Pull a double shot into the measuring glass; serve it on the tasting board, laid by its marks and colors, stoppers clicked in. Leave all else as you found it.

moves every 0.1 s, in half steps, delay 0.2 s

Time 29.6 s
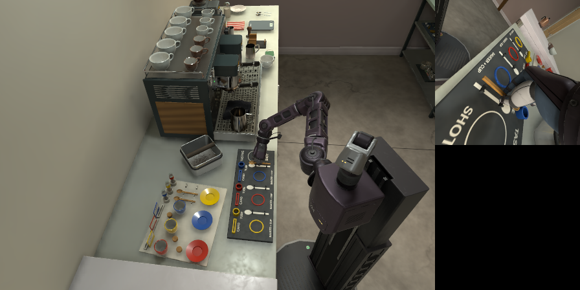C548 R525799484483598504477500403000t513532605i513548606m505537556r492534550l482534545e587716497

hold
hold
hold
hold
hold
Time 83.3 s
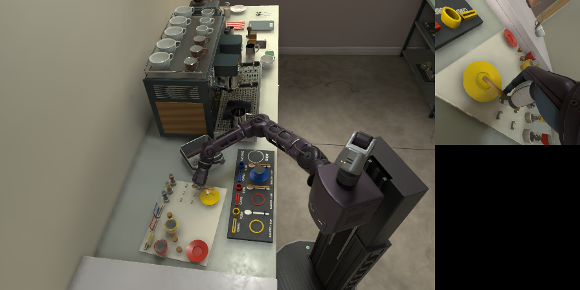C548 R455795449483598506470500405000t513531605i514547607m505537557r492535550l482534546e527734488

hold
hold
hold
hold
R500500500
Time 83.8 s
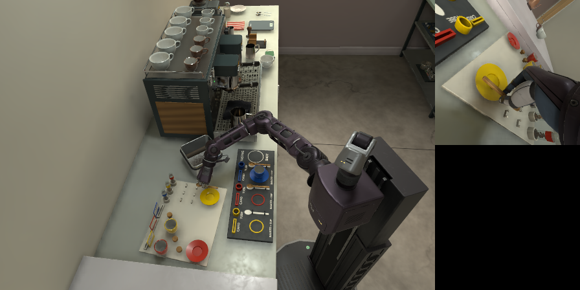C548 R457795450484599505470500405000t513531605i514547607m505537557r492535550l482534546e529733489

R499500498
hold
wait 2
B500502500
B501510501
B502524501
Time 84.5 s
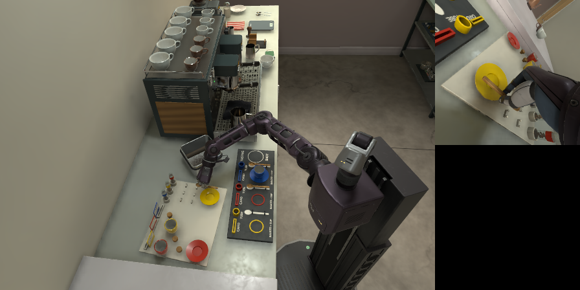C548 R457795450484599505470500405000t513531605i514547607m505537557r492535550l482534546e529733489

B502538502
B502548502
B503555503
B504559503
B504560503
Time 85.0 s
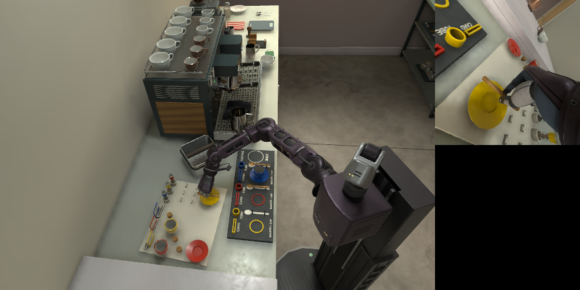C548 R461795431484599505471500404000t513531605i514547607m505537557r492535550l482534546e533733468

B504557503
B503550503
B502542502
B501529502
B501515501
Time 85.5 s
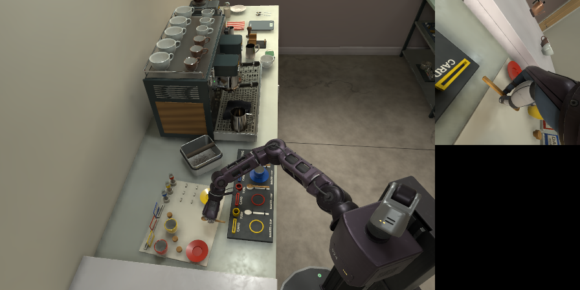C548 R466795399484599505472500404000t513531605i514547607m505537557r492535550l482534546e538733438

R500502504
hold
hold
hold
hold
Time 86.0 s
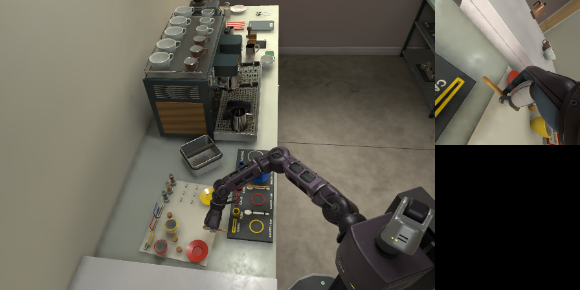C548 R467795395484599505472500404000t513531605i514547607m505537557r492535550l482534546e539733434

hold
hold
hold
R523498508
R546496519500498500500
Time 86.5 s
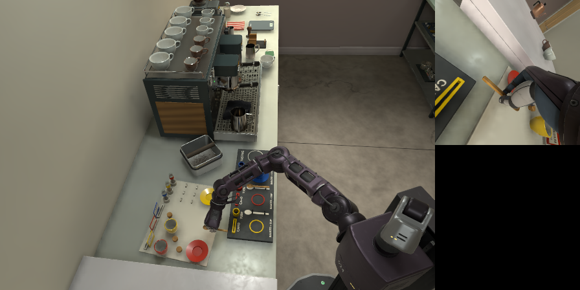C548 R467795394484599505472500404000t513531605i514547607m505537557r492535550l482534546e539733434

R571492530
R586492538500498500500
R593492543500496500500
R593492543
R592492542500496500500
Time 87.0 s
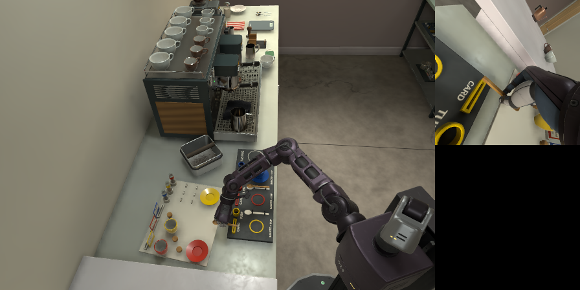C548 R483794401483599505474500404000t513531605i514547607m505537557r492535550l482534546e553721442

R592494542
R591504543499496498500
R584516539
R562528528
R534534513500498500500
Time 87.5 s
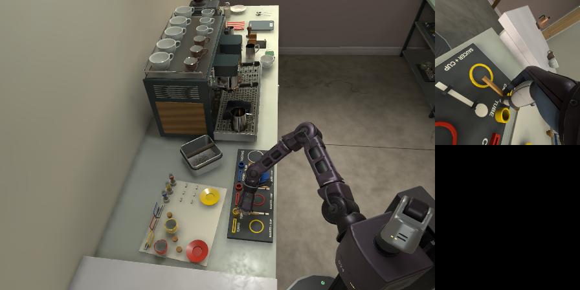C548 R507793413483598504477500403000t513531605i514547607m505537557r492535550l482534546e570708444

R514524504
hold
R499500498
hold
hold
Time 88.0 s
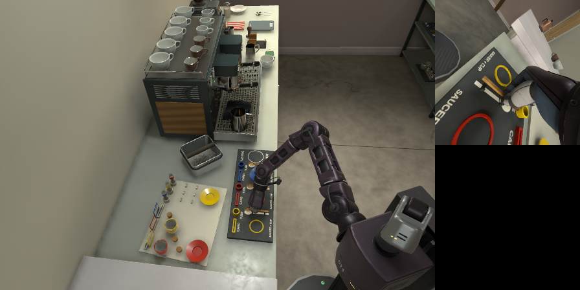C548 R514799417483598504478500403000t513531605i514547607m505537557r492535550l482534546e571710444

hold
Rt502507498
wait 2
R501502497
R502504499501496497500
R503506501
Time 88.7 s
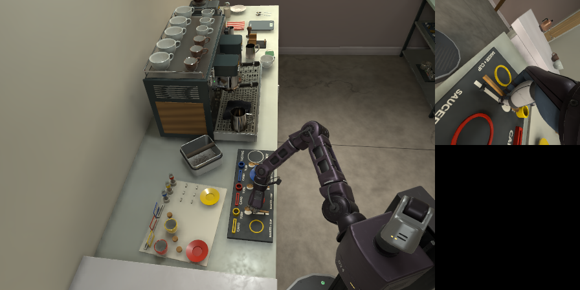C548 R514799417483598504478500403000t514531605i514547606m505537557r492535550l482534546e571710444

R502508499
R501508497500498500500
R499506498
R499506498
hold
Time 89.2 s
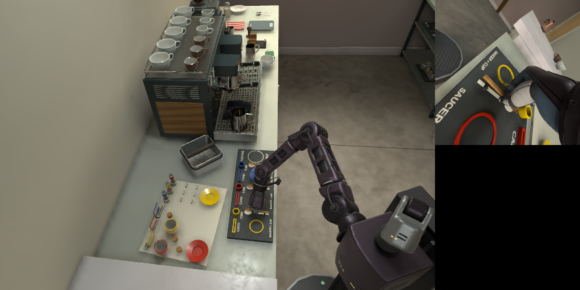C548 R514801417484599503480500402000t514531605i514547606m505537557r492535550l482534546e570711445

R501504497
R499500498
R499498498
hold
hold
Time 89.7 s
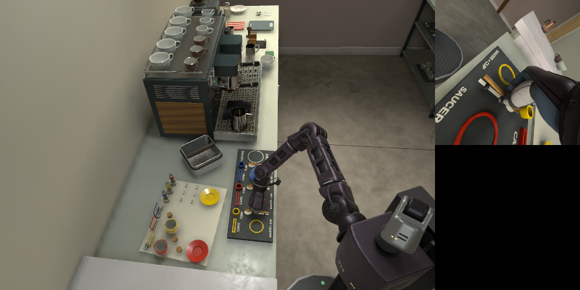C548 R514801417484599503480500402000t514531605i514547606m505537557r492535550l482534546e570711445

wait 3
R502496499
R502496499500498500500t499507498
R501496497500492500500
R499498498500486500500
R499500498
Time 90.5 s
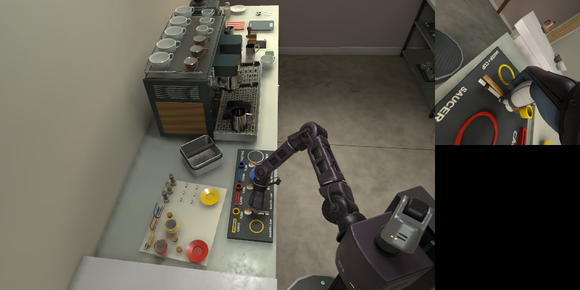C548 R515801417484599503481500402000t513531605i514547606m505537557r492535550l482534546e570711445

R498502496
R500504496
R501504497
R499504498
Rt502507498
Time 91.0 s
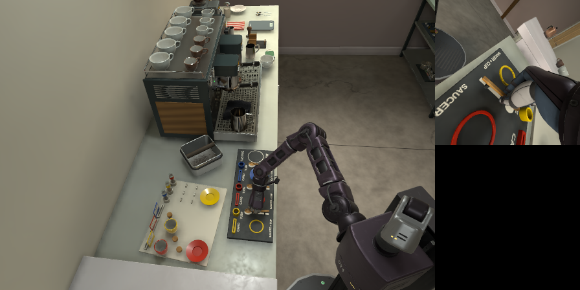C548 R515802417484599502487500401000t512531605i514547606m505537557r492535550l482534546e569712445

R499502498
R501504497
R501504497
R499498498
R499498498
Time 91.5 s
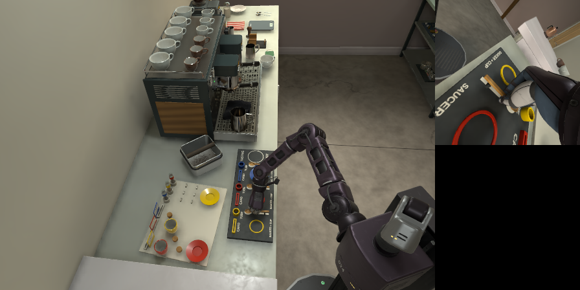C548 R515802417484599502487500401000t513531605i514547606m505537557r492535550l482534546e569712445

hold
hold
hold
hold
R501500497502500504500
R501500497501502506500
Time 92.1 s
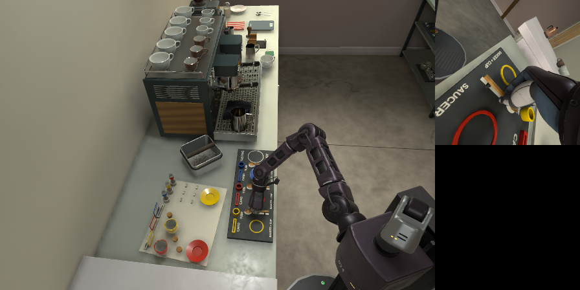C548 R515802417484599502487500401000t513531605i514547606m505537557r492535550l482534546e569712445

R501500497502502508500
R501502497502502508500
hold
hold
hold
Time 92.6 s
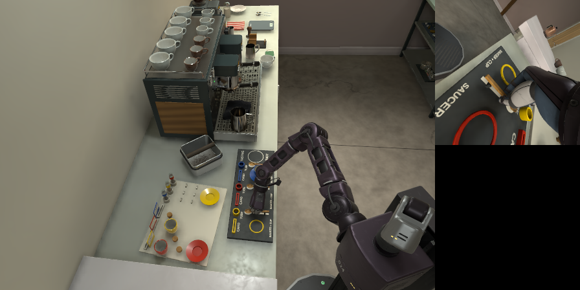C548 R515802417478597504485500401000t513531605i514547606m505537557r492535550l482534546e571712445

hold
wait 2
R499500498
R499498498
R501498497500504500500
R500500496500508500500
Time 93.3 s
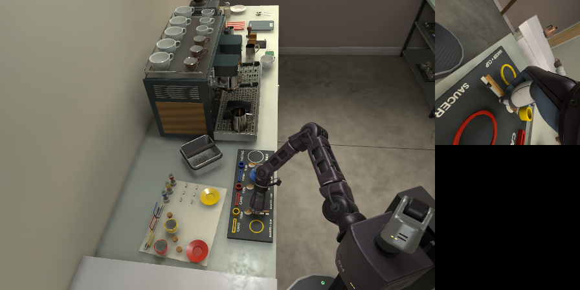C548 R515802417478597504485500401000t513531605i514547606m505537557r492535550l482534546e571712445

hold
Re505510502
hold
hold
hold
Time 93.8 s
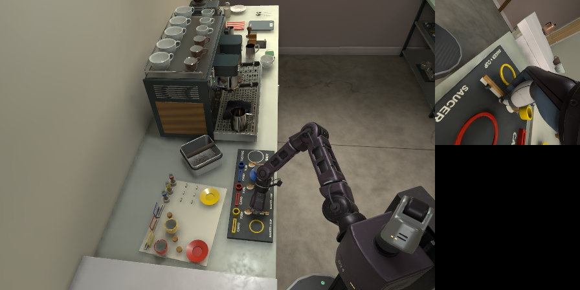C548 R515802417478598504482500402000t513531605i514547606m505537557r492535550l482534546e572712445

hold
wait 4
Rt500504499i501496499
Rt499500500i500499500
Rt500498500i500502500
Rt500496500i499504500
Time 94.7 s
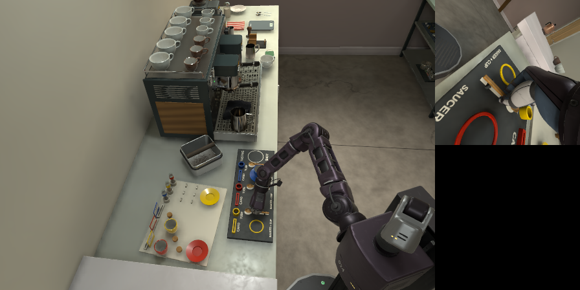C548 R515802417478598504482500402000t513530605i514547607m505537557r492535550l482534546e572712445

Rt500490499i498513499m500500501r500500501l500500501
Rt500487499i499516498m500500503r500500502l500499502
Rt500493499i500510498m500500504r500500503
Rt500498500i500503499m500500504r500500502l501499502
Rt500502500i500498500m500500502r500500502
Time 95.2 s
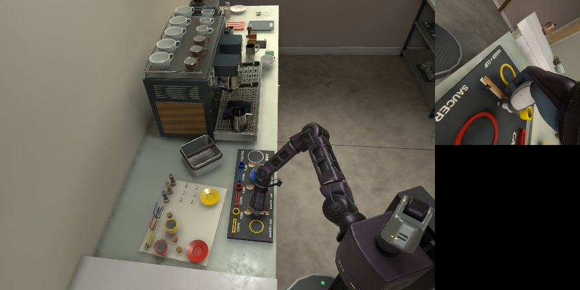C548 R515802417478598504482500402016t513519605i513559606m505537559r492535552l482533547e572712445

Rm500500502l500500501
Rl500500501
Rr500500501l500500501
R498484496
R497458495500502500500r500499501
R479444482499506498500
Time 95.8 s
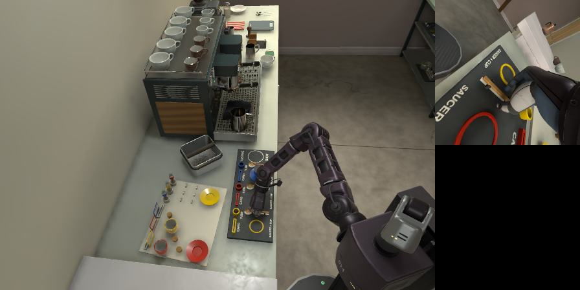C548 R514801417478597504482500402015t513520605i513559605m505536562r492535555l482533550e572712445

R444452459497512495500
R417472442494516494500
R404492433494518494500
R400504431495520491500
R405508433495520491500
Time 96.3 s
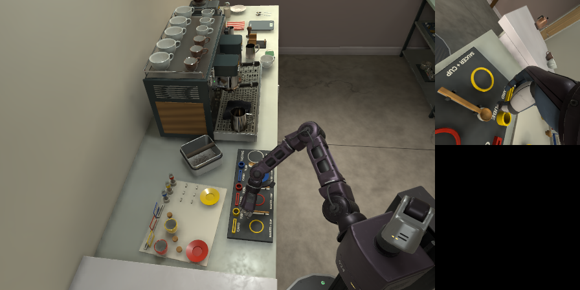C548 R499792406483598504471498404015t513520605i513559605m505536562r492534555l482533550e563712444

R405508433494522494500
R405508433494522494500
R403508432496520493500
R404510433496520493500
R405508433496520493500
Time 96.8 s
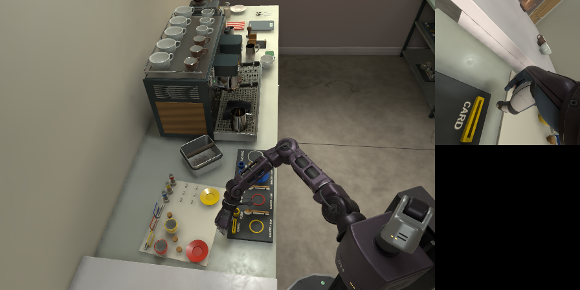C548 R474794389491600501454497411015t513520605i513559605m505536562r492534555l482533550e543731437

R405508433496520493500
R415506439497518495500
R433506452495514496500
R456504469496510497500
R482500487
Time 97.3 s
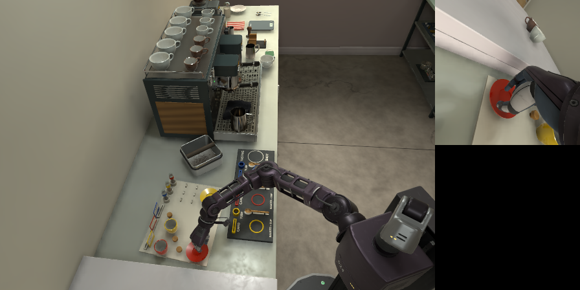C548 R451797373498600498440497420015t513520605i513559605m505536562r492534555l482533550e524743420

hold
hold
hold
hold
hold
Rt499494501i500508500m500501504r500500501
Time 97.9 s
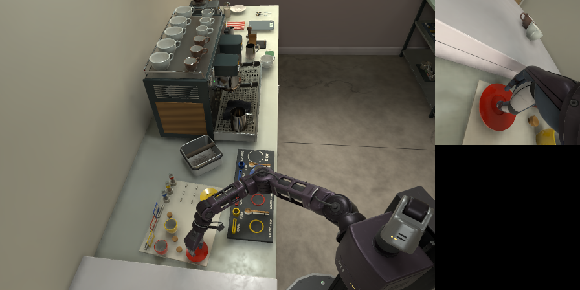C548 R449797371498600497438497421015t513520605i513559605m505536562r492534555l482533550e522744418

Rt499478501i500522499m499510521r499499510l500499504
Rt499461494i500541490m497539534r497519535l499506525
Rt500458485i504542485m497566525r496555539l495534538
Rt499469484i503528486m499565507r497576520l490566522
Rt500483488i504514492r500561499l493567495
Rt501494494i502505497l495539484
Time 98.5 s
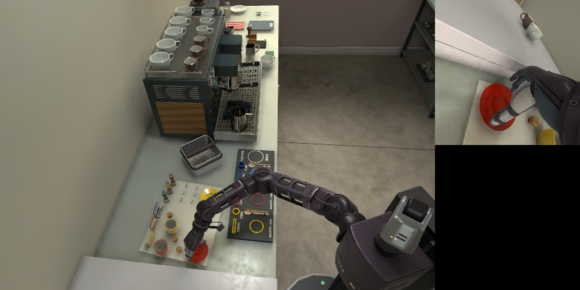C548 R449797371498600498438497421081t512479598i515602595m502584599r488564597l479548584e522744418

Rr501509494l500514486
R502502499t501502502i501493505m500494505r500494505l503495504
R500514504t500510508i500487509m500488509r500488509l503495505
R499524507502500499500t500512509m500488509
R499528507t500505505i500499500m500500499r500496503l500501499
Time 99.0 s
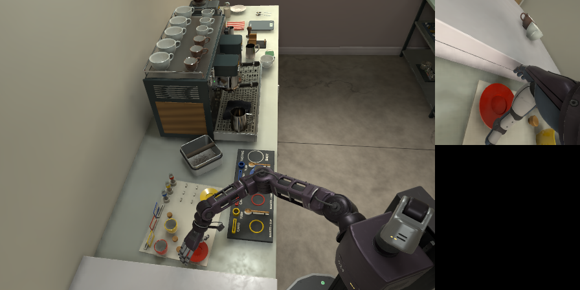C548 R449798371498600497438497421081t513470591i518607593m503608594r489607591l476598578e522745418

R501526502t500503502i500499500m500501498r500498501l499500500
R502518499t500498498i500498501m500498501
R502510499t500500499i500498502m500496503
R502504499t500502501i500498502m500497503l500501499
Ri500501500m500501500
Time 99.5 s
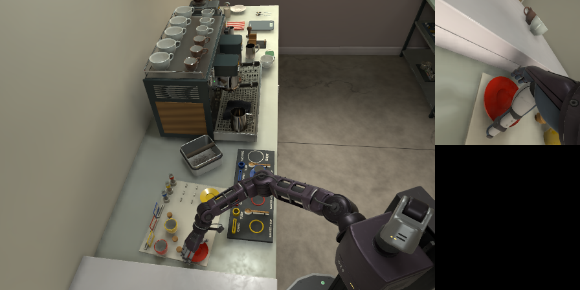C548 R448804373499600498438498421081t513478597i517598598m503600598r489598597l476594581e522747416

Rt500506503i500498501m500499500
Rt500501501i501500500m500499500
Rt500503501i500497501m500498501
Rt500498499i500500501
Rt497501501i501497502m500496502r500495502
Rt498507503i501495502m500495501r499495502
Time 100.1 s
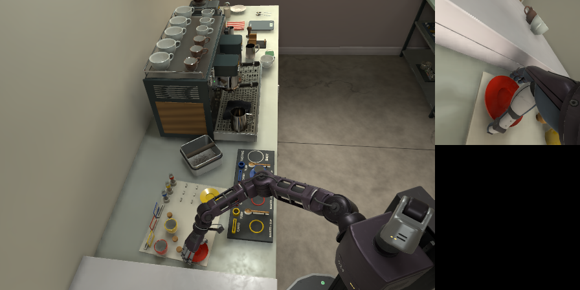C548 R449804373499600498438498421081t513483599i518597600m503597600r489598597l476594581e522747416

Rt498506502i501495502m500494501r499495502
Rt498505502i500495502m500494501r499495502
Rt497502501i500495502m500495501r500495502
Rt497502501i500495502m500494501r500494502
Rt498504501r500494501
Rt500505502i499498501m500494501r500494501
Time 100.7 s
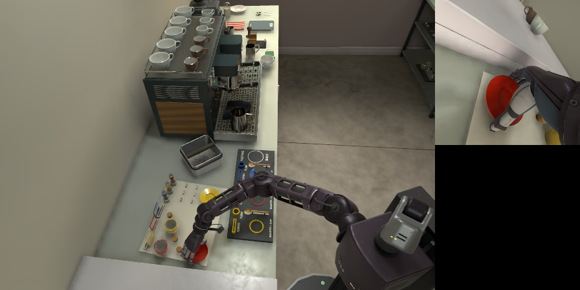C548 R448804373499600498438498421081t509486601i519591603m503591602r488590601l476594581e522747416

Rt501505502i499499500r501494501
Rt502505502i499500500
Rr501494501
hold
Rt499505502i500498501
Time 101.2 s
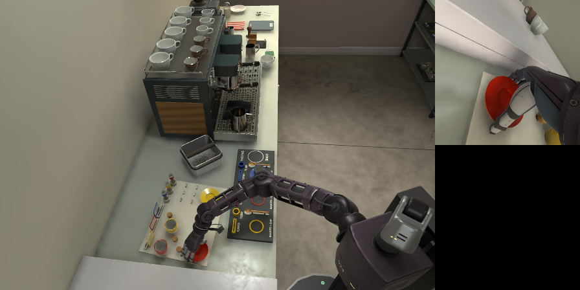C548 R449804373499600498438498421081t510484601i518590603m503588603r489585602l476594581e522747416

R504488500i500497501
R509468504501502502500t498506502
R525454518501506502500i500497501r500496501e521466539
R547454536500510500500
R567466553498514501500
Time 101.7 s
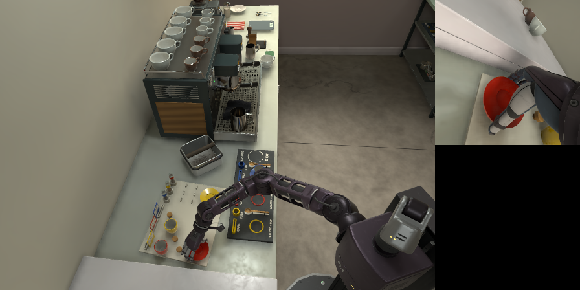C548 R451799374498600499437498422081t510483601i518588604m503588603r489584602l476594581e524744420

R576478562498516501500
R580488566500516500500
R582492565499516498500
R583494567499516498500
R583496567500518500500
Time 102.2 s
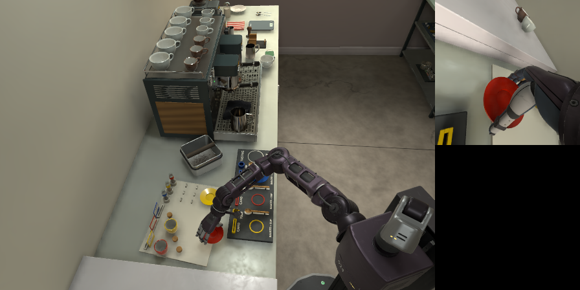C548 R470794391498600498427497432081t509483600i518588604m503587603r488584602l476594581e543731437

R583496567502518499500
R582494565501516497500
R580494566499516498500
R580494566500518500500e566446506
R582496565502518499500
